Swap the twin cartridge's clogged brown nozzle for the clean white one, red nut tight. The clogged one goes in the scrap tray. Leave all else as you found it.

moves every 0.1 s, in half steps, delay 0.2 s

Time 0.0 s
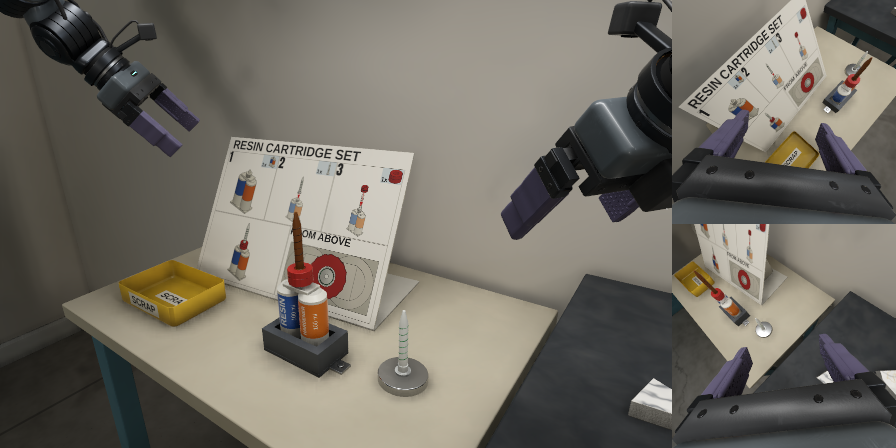C521 R550540350485575564597497525094e570472231 L436534441564575516498522402094e357429387

hold
R500504500 L500504500
R500518500e500518500 L500518500e500518500
R500534500e500536500 L500534500e500534500
R500546500e500544500 L500546500e500546500
R500552500e498544502 L500552502e502552498
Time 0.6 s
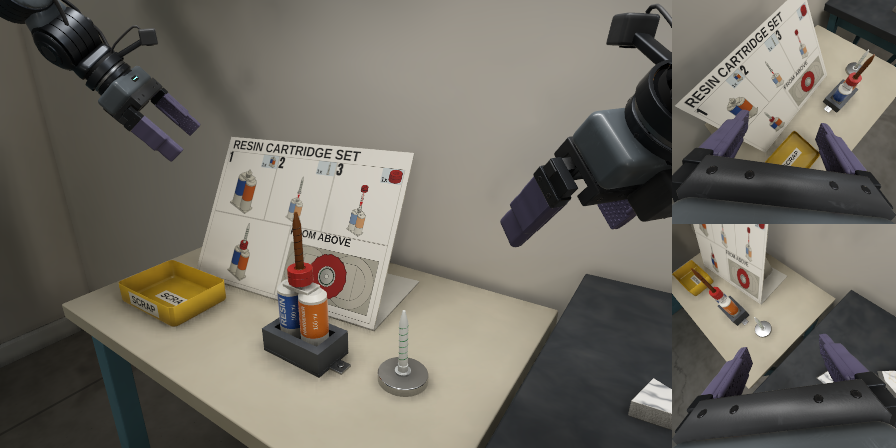C521 R550544350485575564597497525094e569476231 L436538441564575516498522402094e357434386

R500548500e498542500 L500548500e500548498
R500538500e500540500 L500538498e500538500
R500536500e500540500 L500536500e500536500
R500534500e502538498 L500536500e500536500
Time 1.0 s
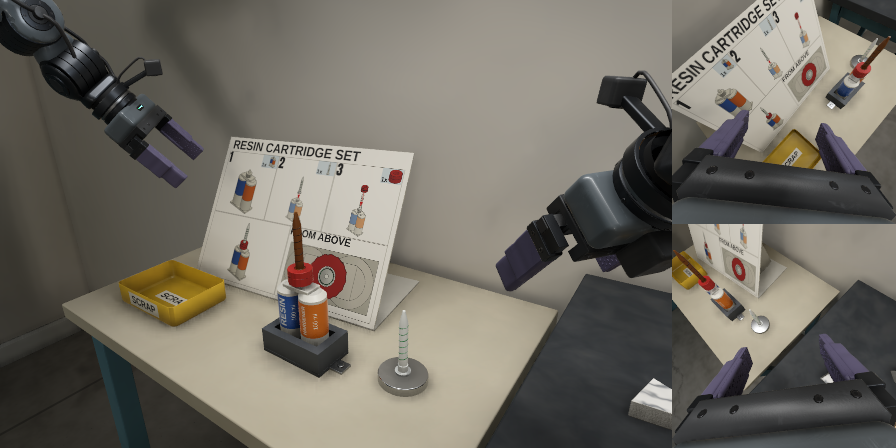C521 R550554350485575564597497525094e569485231 L436549441564575516498522402094e357444386

R500524498e504532498 L500526498e498524502
R500510500
hold
hold
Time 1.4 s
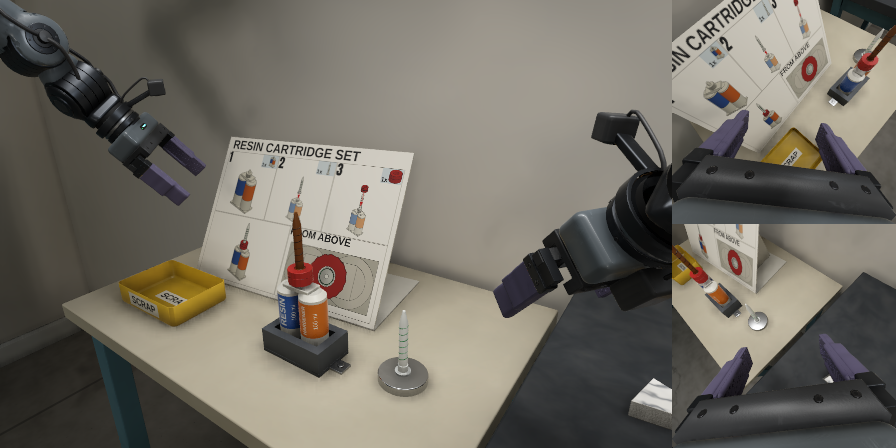C521 R550559350485575564597497525094e570492231 L436554441564575516498522402094e357449387

hold
hold
B500502500
B500510500
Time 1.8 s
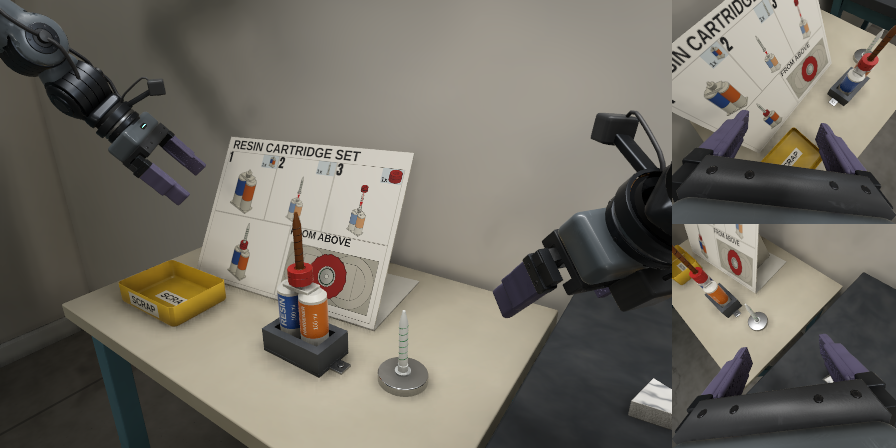C521 R550560350485575564597497525094e569492231 L436554441564575516498522402094e357449387

B499524500
B498538500
B498549500
B498555500
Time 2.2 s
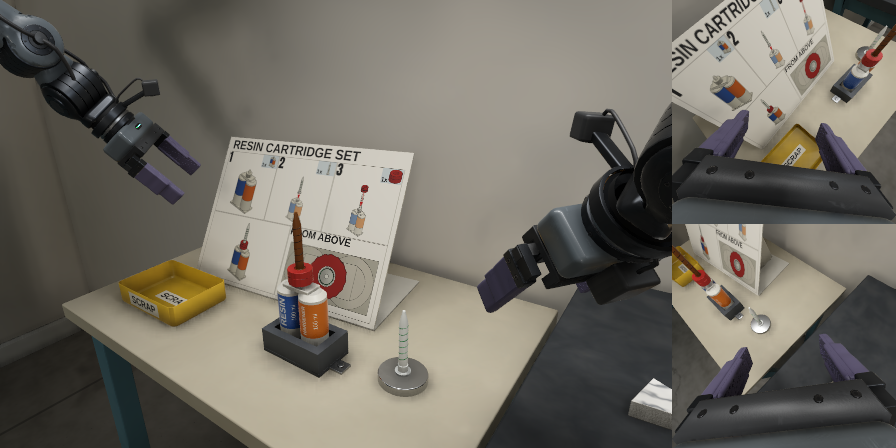C521 R540560357485575564597497526094e562492237 L426554448564575516498522402094e349449392

B498557499
R500500500 B498556499
B498550500
B498540500
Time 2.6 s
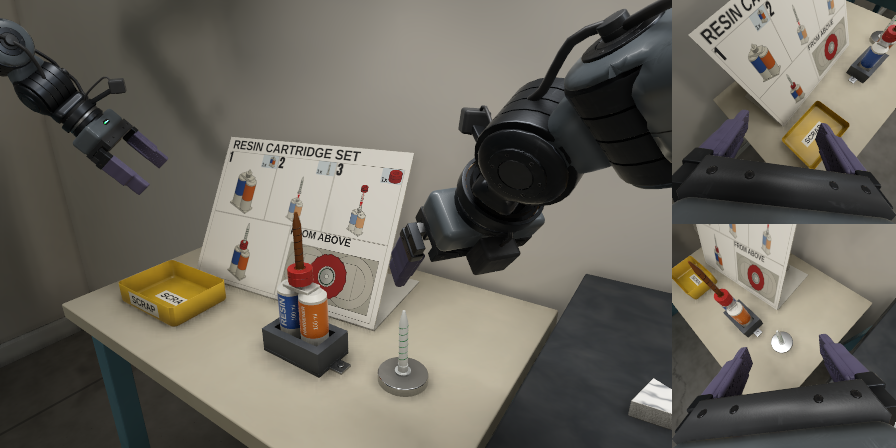C521 R522560370485575564597497525094e541492251 L408554462564575516498522402094e329449407

B499527500
B499512500
hold
hold
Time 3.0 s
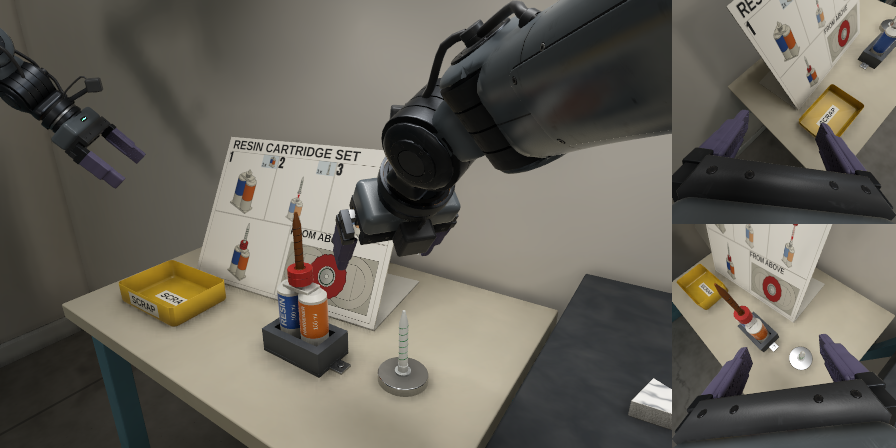C521 R511560378485575564597497525094e530492259 L397554470564575516498522402094e318449415

hold
hold
hold
hold
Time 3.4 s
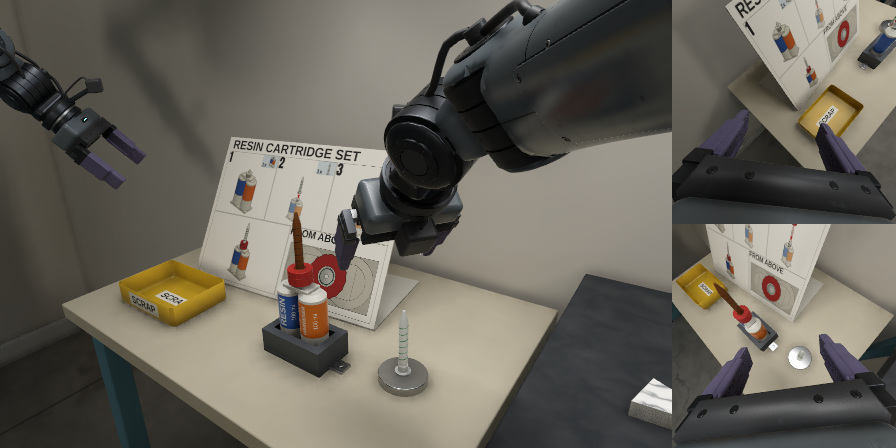C521 R512560377485575564597497525094e531492258 L398554469564575516498522402094e318449414

R492500503496504504462 L509498491498498502460
R479500506491512507500 L521496478494498501460
R463496510485522510500 L535492460487496505460
R444492514476530513500 L547488443483494508500
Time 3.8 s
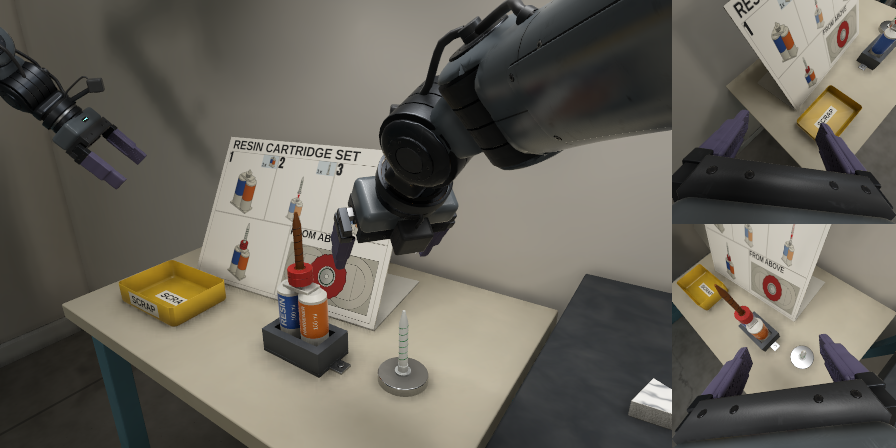C521 R510560378486577562598501521094e530493260 L400554467564576515499520402094e318449414

R431480518473540511500 L552482430483490510500
R423470523473548507500 L553480422483488512500
R419468523478554501500 L545486421482488514500
R420472527485556494500 L539494428486490513460
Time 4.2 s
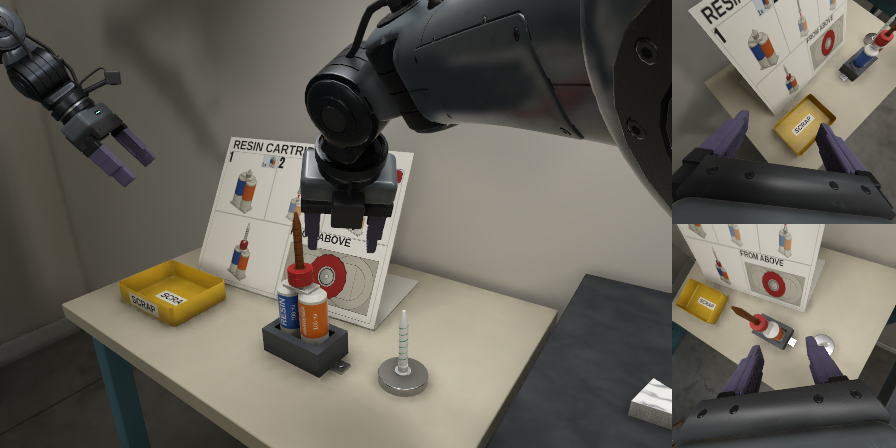C521 R495556382496587550599510491056e521503272 L411550451557582509505507400083e319448415

R433488522493548489500 L524500448493492509468
R450504516499538488500 L514504469495494506500
R469512510503530488500 L510504483
R477510509505520491500 L503502492498498502500
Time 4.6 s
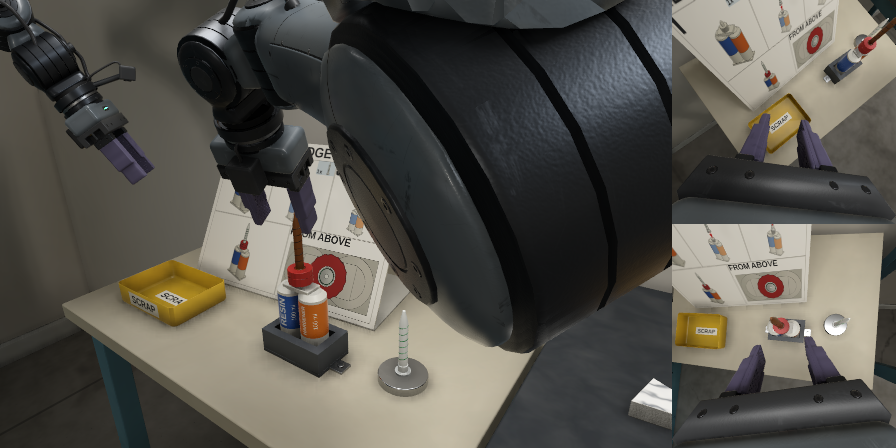C521 R480553387518589542589503455056e517506289 L417550440550586507512501401036e320452415

R489512507505512494500 L500500498
R499516506502504498500
R504514504
hold
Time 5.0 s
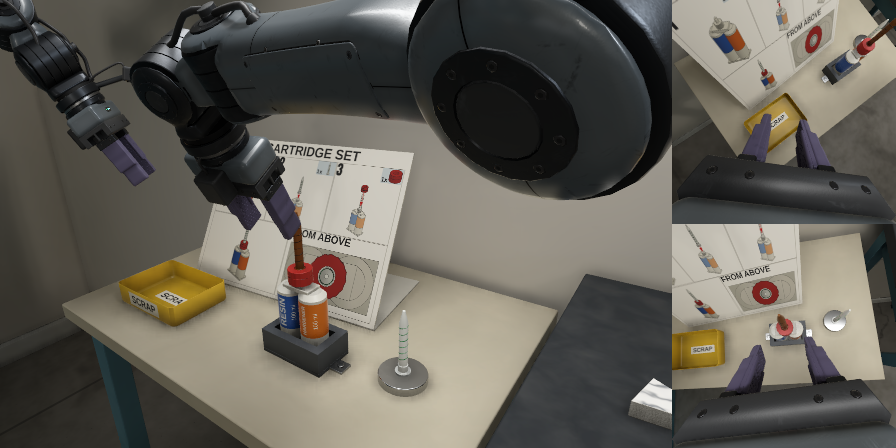C521 R478555389527586542584500445056e523501299 L417550439549587506513500401036e320453415

hold
hold
R498504504500508500500
R497510508500518500500
R496516516500532500500
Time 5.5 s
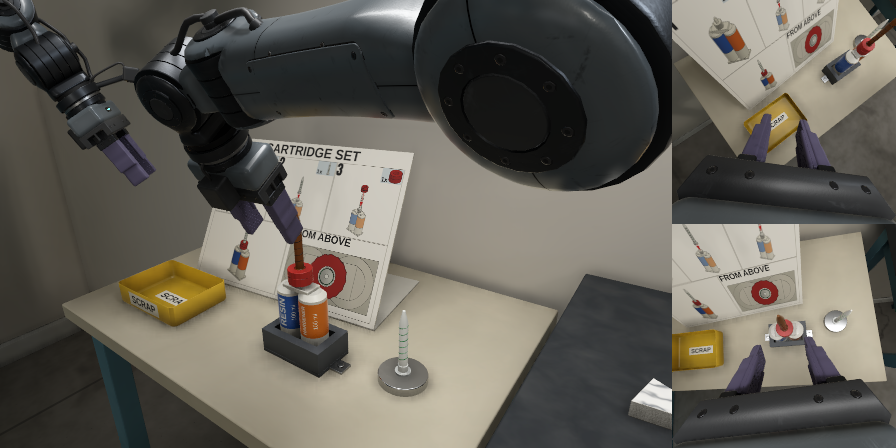C521 R478556389527587542584500445056e522501300 L417550439549587506513500401036e320453415

R497522522500548500500
R501532526500568500500
R507538529500582500492
R513542526500590500500
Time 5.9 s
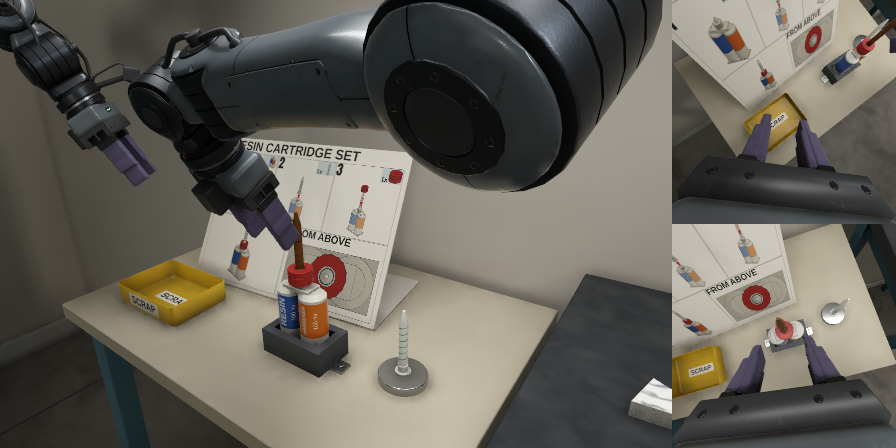C521 R478561393539587532563500422056e513504309 L417550439549587506513500401036e320453415

R520544520500594500500
R521540510500588500500 L500500500
R520536504500578500500
R518532498500566500500
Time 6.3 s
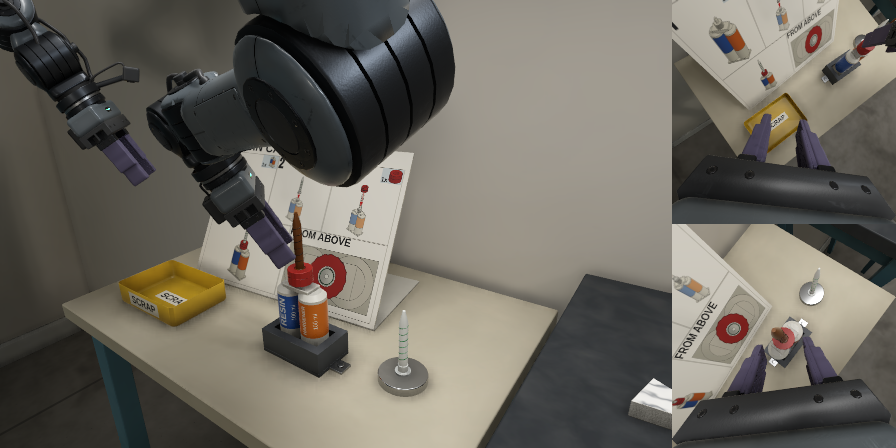C521 R481570398550587499498500400048e495505322 L417550439549587506513500401036e320453415

R515524496500554500500
R511516495500538498500
R506510497500522498460
R502506498500510500460
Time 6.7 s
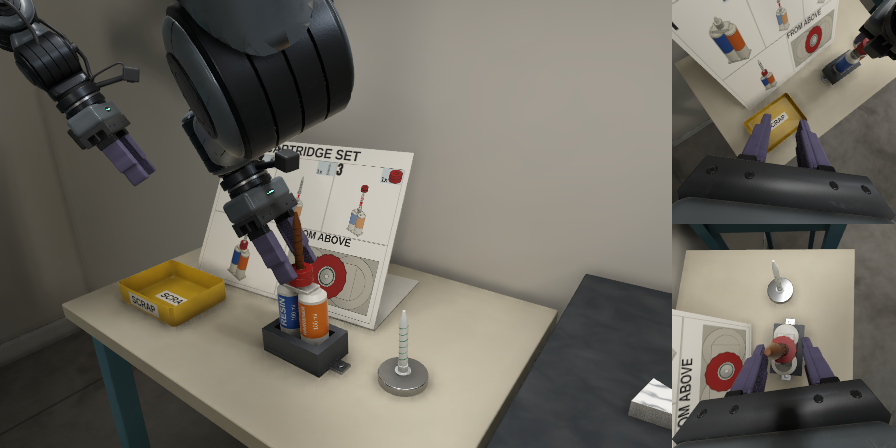C521 R485577398543587476452500412048e486503329 L417550439549587506513500401036e320453415

R502502500500502500460
hold
hold
R500500500500500500462
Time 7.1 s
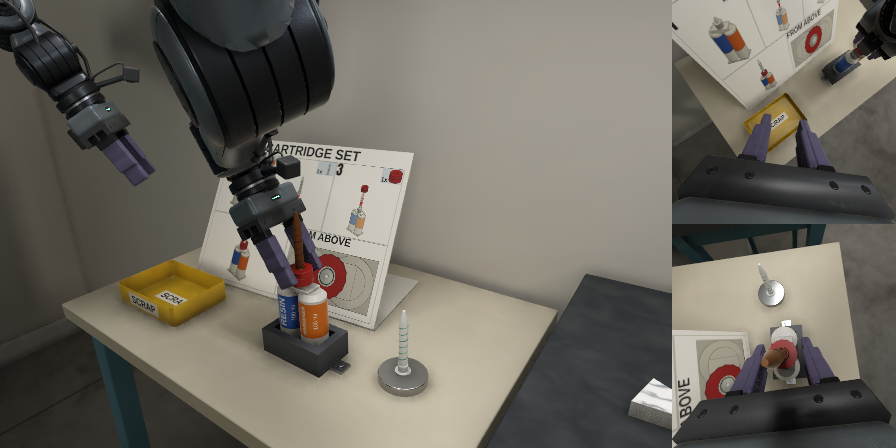C521 R485578397542586473446500416046e485502330 L417550439549587506513500401036e320453415

hold
hold
R500500500500486500500
R500500502500468500500
R502500502502440500500
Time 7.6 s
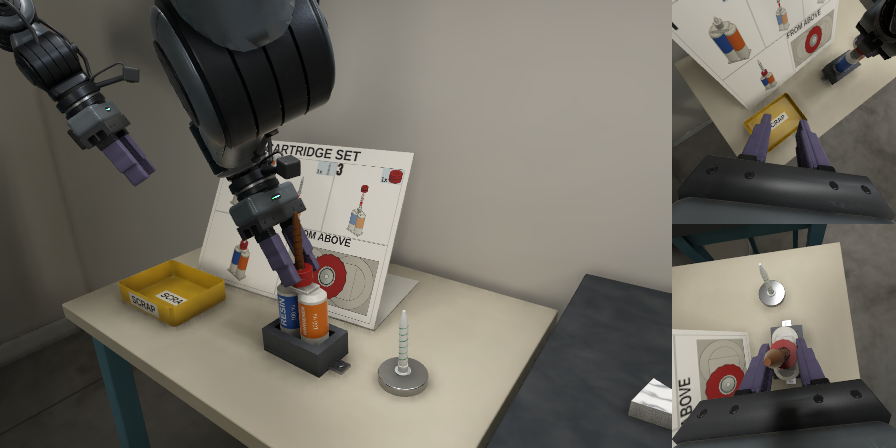C521 R485578397543586473447500415035e486502329 L417550439549587506513500401036e320453415

R502500504502416500500
R501500506500402500500
R501500508500394500500
R499500506500390500500
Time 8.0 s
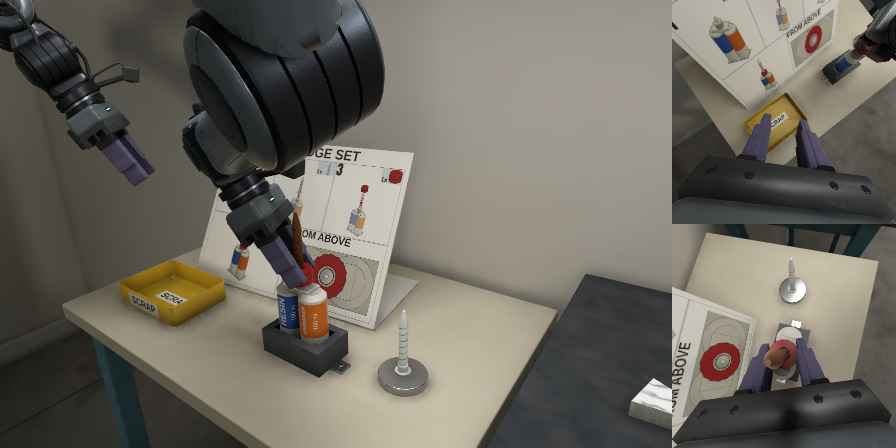C521 R485578398550586498496500400035e499505320 L417550439550587506513500401036e320453415

R497500506502390500500e603470464
R497500506500390500500
R495500506500390500500
R495500506500392500500
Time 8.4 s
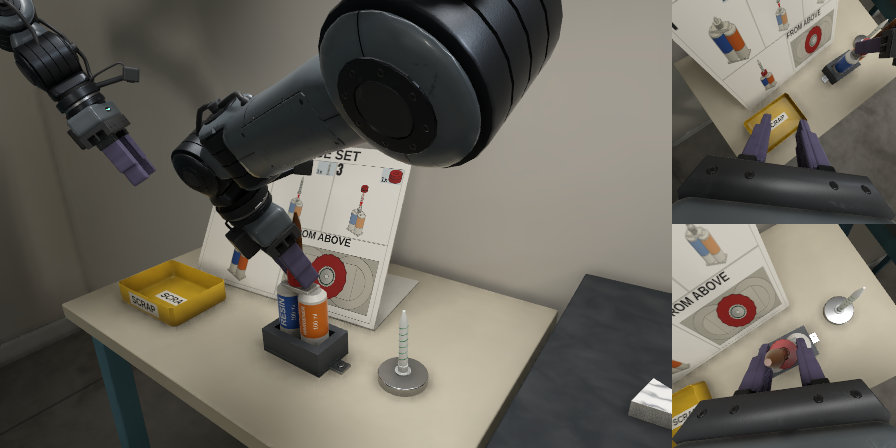C521 R485578399535586536572500431035e521498312 L417550439550587506513500401036e320453415

R494500503500392500500e575430509
R494500501500390500500
R494500499500390500500
R494500499500390500500
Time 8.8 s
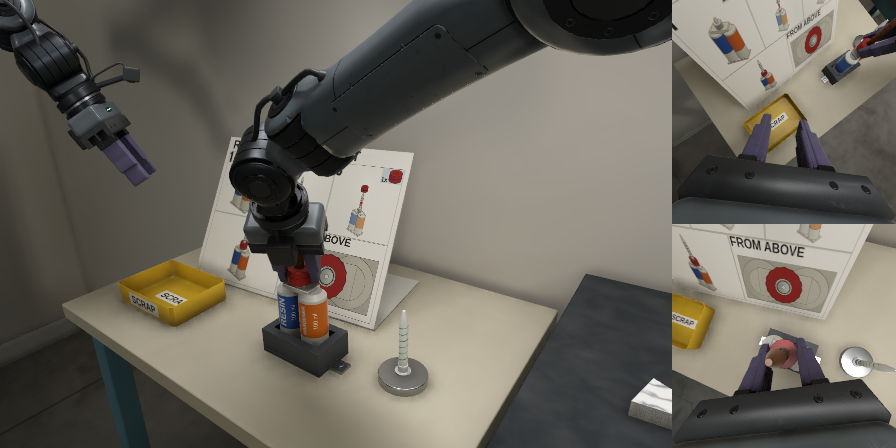C521 R484578399496587550600500508035e538483314 L418550439550587506513500401036e320453415

R494500499500390500500
R494502497500390500500
R496502496500392500500
R496502496500398498500
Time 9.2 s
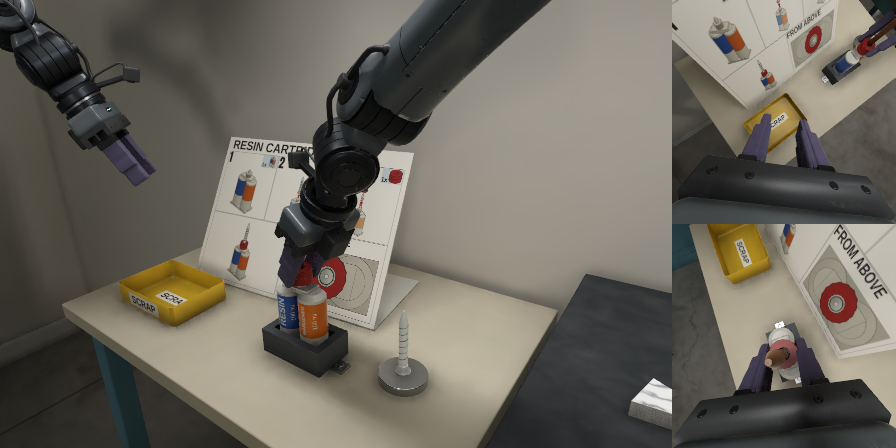C521 R483577399457586525551500586035e540471327 L418550439550587506513500401036e320453415

R498502496500408498500
R498502498500432498500
R498502500500458498510
R500502500500480498500
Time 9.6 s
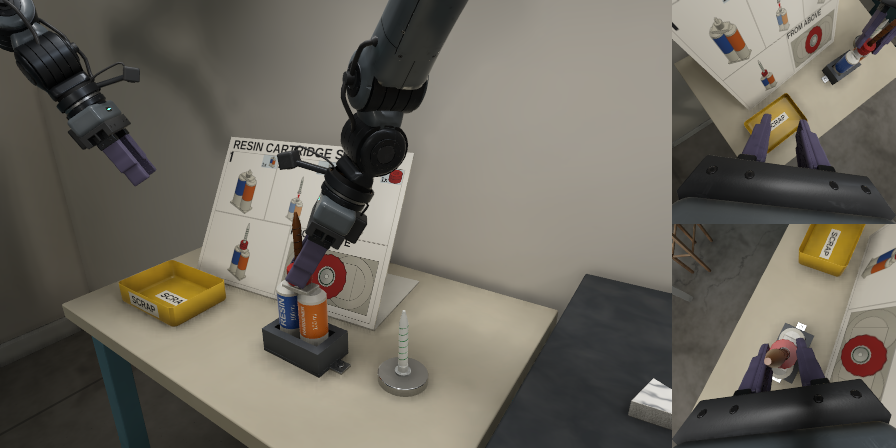C521 R483577398449586495490500600035e526464347 L417550439549587506513500401036e320453415

hold
hold
hold
hold
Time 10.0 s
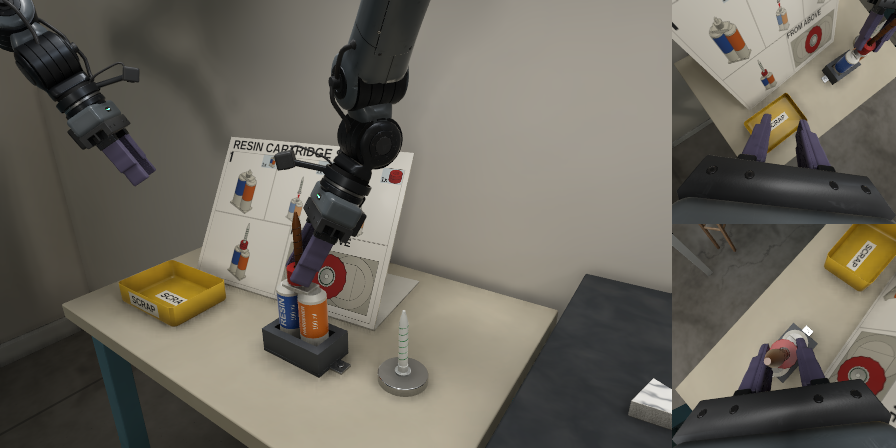C521 R483577398451586488477500597039e522463350 L417550439549587506513500401036e320453415

R498500500502502500500
R498500500500514500500
R500500500500532500500
R500500504500558500500
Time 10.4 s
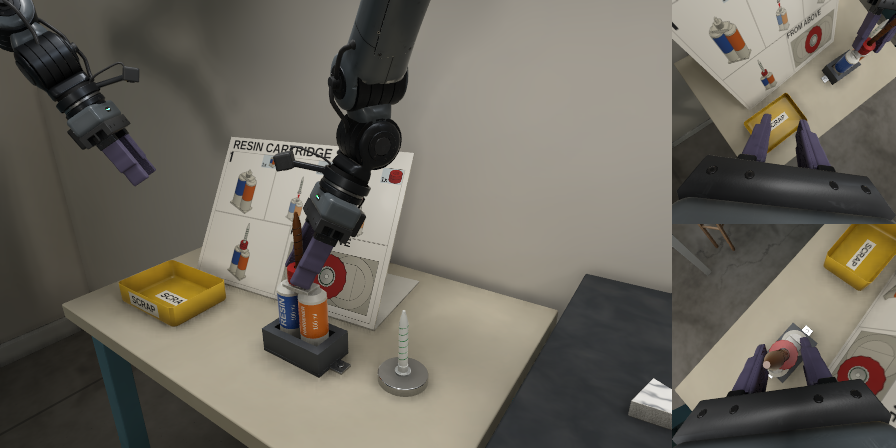C521 R483578398451587490479500598045e524464349 L417550439549587506513500401036e320453415

R501500506500584500500
R502500504500600500500
R502498504502606500500
R503498506502610500500
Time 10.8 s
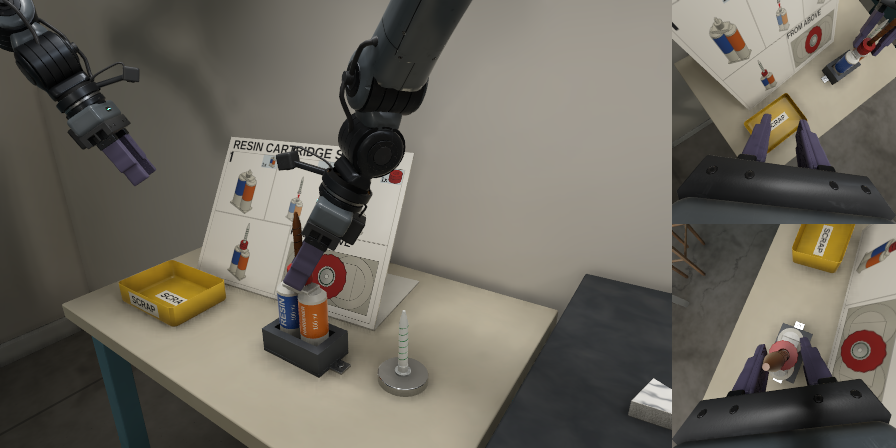C521 R483578399454587519539500592045e538470331 L417550439550587506513500401036e320453415

R503498506502610500500
R504500504502610500500
R504500502500610500500
R504500500500610500500
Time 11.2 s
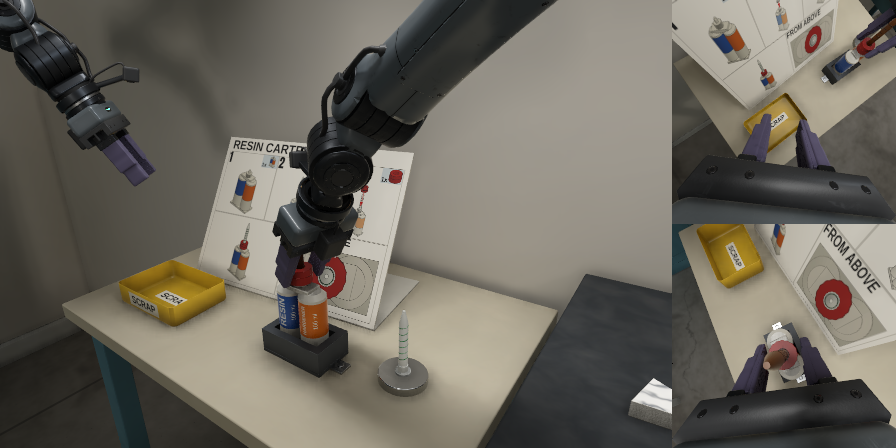C521 R484577400484587547595500532045e539481315 L417550439549587506513500401036e320453415

R502500500502610500500
R502500498502610500500
R502500498500610500500
R500500496498610498500
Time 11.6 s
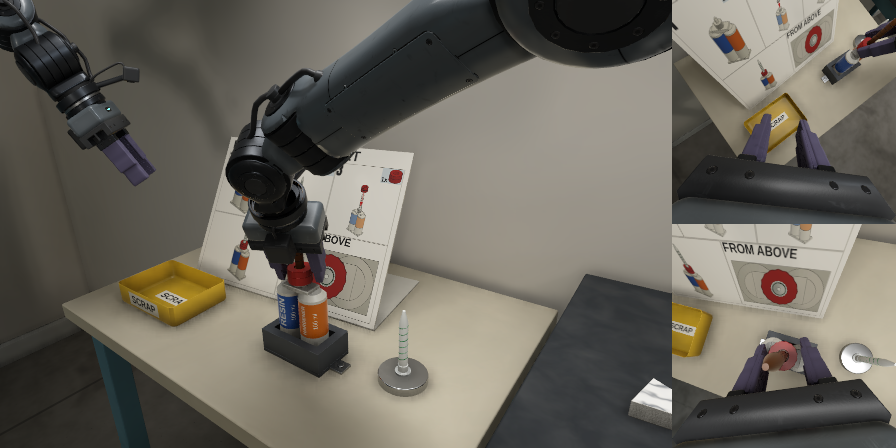C521 R485577400520587546591501460045e526496312 L417550439549587506513500401036e320453415

R500502496498610498500
R498502496500610500500
R497500494500608500500
R497500494498602498500
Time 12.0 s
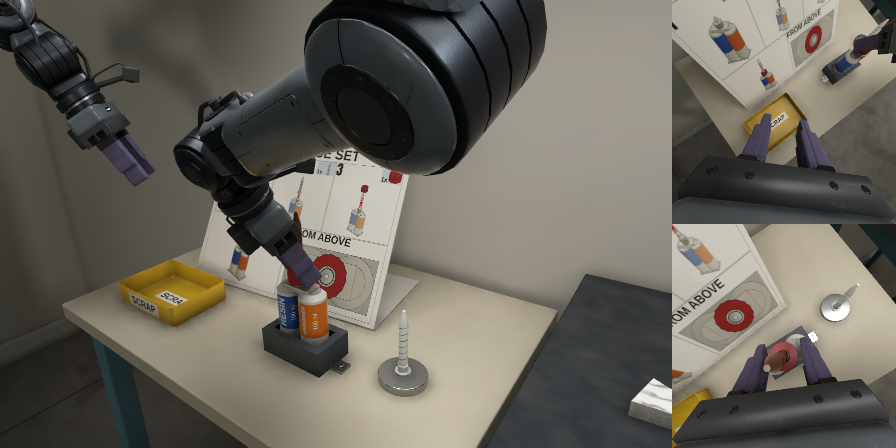C521 R486577399547587515530500405045e503505317 L417550439549587506513500401036e320453415

R494500497498592498500
R494500497500568500500
R496498498500542500460
R498500498500520498460
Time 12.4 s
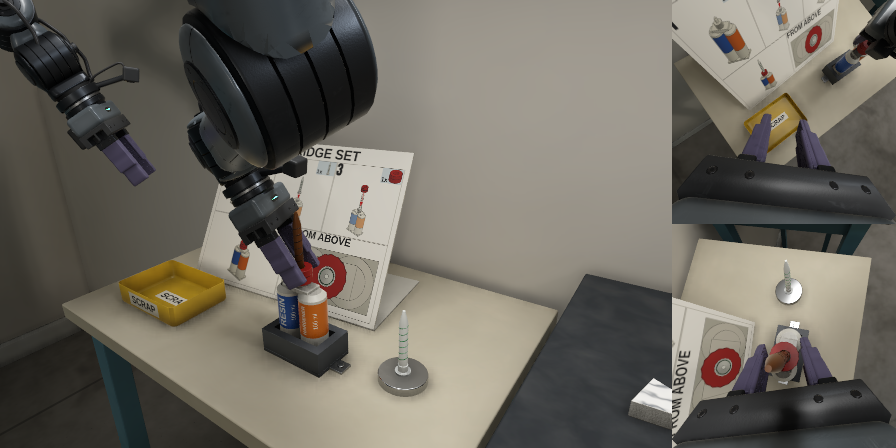C521 R486577398545587479458500409045e488503328 L417550439549587506513500401036e320453415

R498500502500504500460
R500500500500500500500
R500500500500500500490
R500500500500500500490
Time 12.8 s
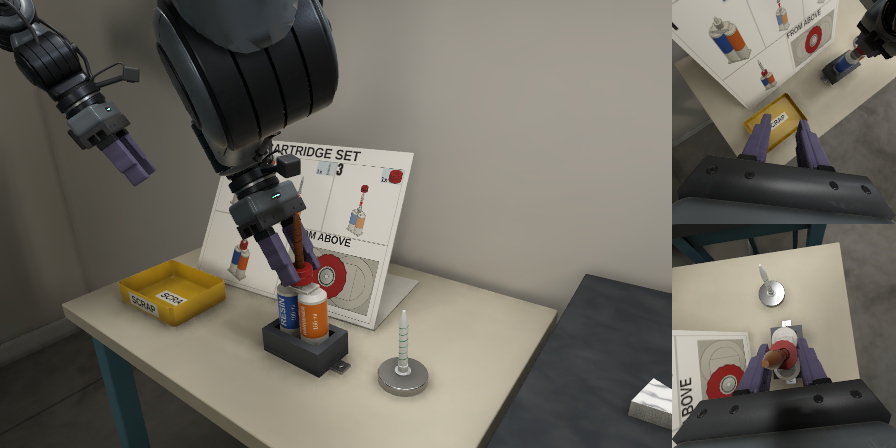C521 R485577397542587473446500416035e486502329 L417550439549587506513500401036e320453415

R500500500500498500490
hold
R500500500500500500500
hold
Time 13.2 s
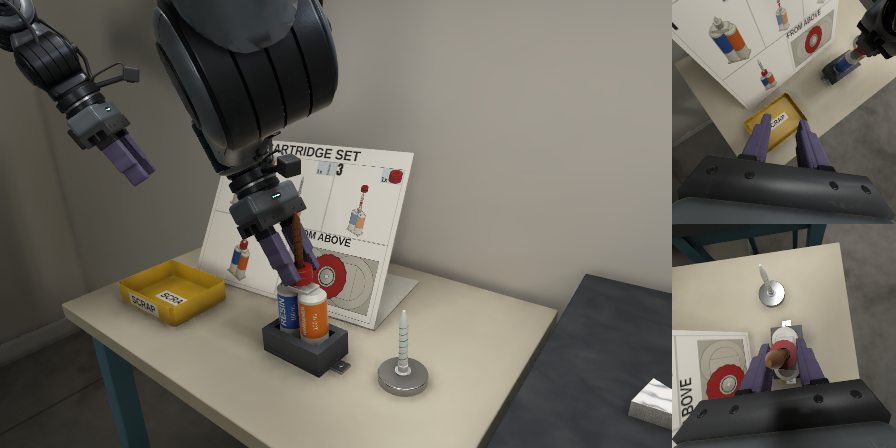C521 R485577397542587473446500416035e486502329 L417550439549587506513500401036e320453415

hold
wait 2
R500500502500486500500
R502500502500468500500
R502500502500440500500
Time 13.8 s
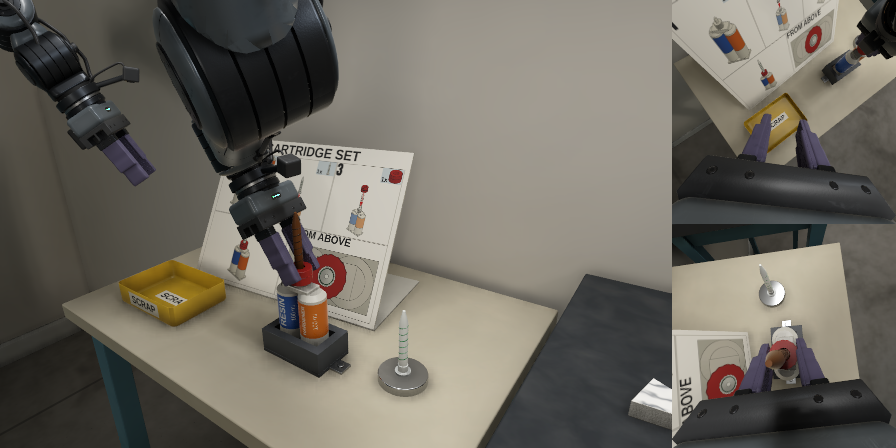C521 R485577397542587473447500415035e487503329 L417550439549587506513500401036e320453415

R502500504500416500500
R501500506502402500500
R501500506500394500500
R499500508500392500500e598484455
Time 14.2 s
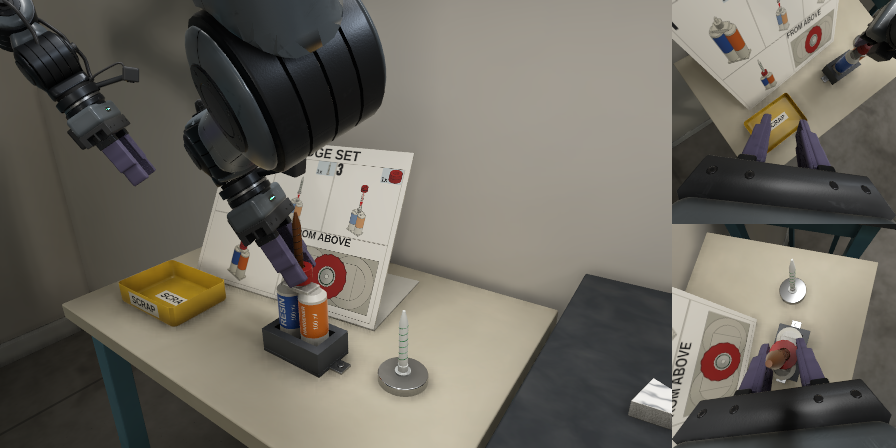C521 R485577398550587498496500400035e499505320 L417550439550587506513500401036e320453415

R497500508502392500500e601470465
R495498506502390500500
R495500506500390500500
R495500506500390500500e590430502
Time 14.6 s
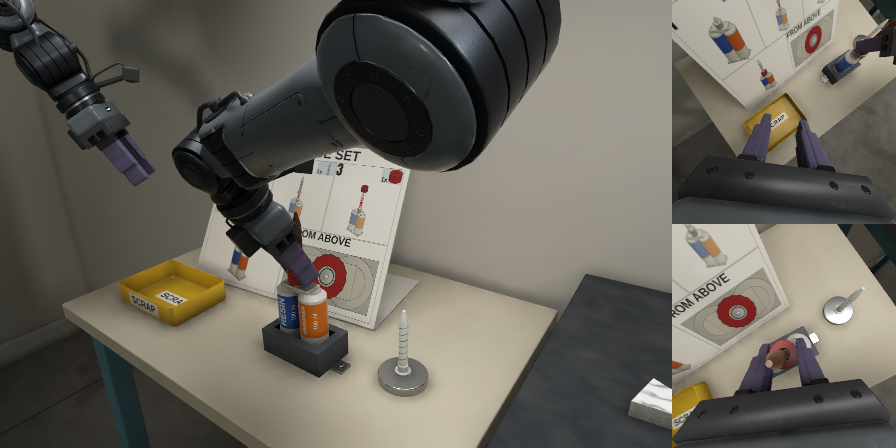C521 R485577399535586536572500430035e522498312 L417550439550587506513500401036e320453415

R494500503500390500500
R494500501500390500500
R494500499500390500500
R492500499500390500500
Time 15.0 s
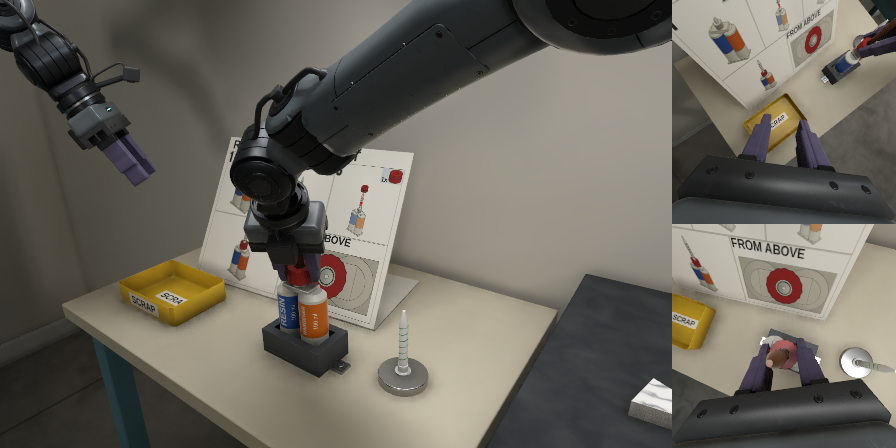C521 R484577400496587550600500508034e538483314 L418550439550587506513500401036e320453415

R494500497500390500500
R494500497500390500500
R494502495500392500500
R496502496500398500500
